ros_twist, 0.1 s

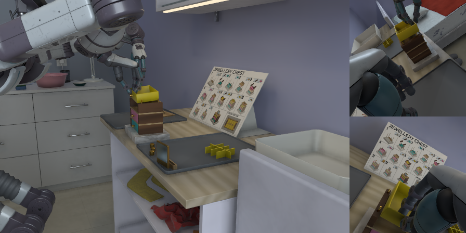R 547 78 200, 21 11 -97, 96 18 23, 0, tips 22 49 153, 34 67 154, 9 68 154. L 589 429 221, 0 0 -100, -23 97 0, 23, tips 22 -36 153, 34 -80 155, 9 -80 154. Base. Camera 529 -1208 388, 15 96 -23, 99 -15 0

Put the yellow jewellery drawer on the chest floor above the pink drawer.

right_twist: {linear: {x: -0.001, y: -0.010, z: -0.022}, angular: {x: 0.00, y: 0.00, z: 0.00}}
right_gripper: {position: 0.000}
right_thumb: {thumb_x: 0.000, thumb_y: 0.000, thumb_z: 0.000}
right_index: {index_x: 0.000, index_y: 0.000, index_z: 0.000}
right_middle: {middle_x: 0.000, middle_y: 0.000, middle_z: 0.000}
left_twist: {linear: {x: 0.000, y: 0.000, z: 0.000}, angular: {x: 0.00, y: 0.00, z: 0.00}}
left_gripper: {position: 0.023}
left_thumb: {thumb_x: 0.000, thumb_y: 0.000, thumb_z: 0.000}
left_index: {index_x: 0.000, index_y: 0.000, index_z: 0.000}
left_middle: {middle_x: 0.000, middle_y: 0.000, middle_z: 0.000}
cmd_vel: {linear: {x: 0.000, y: 0.000}, angular: {z: 0.00}}
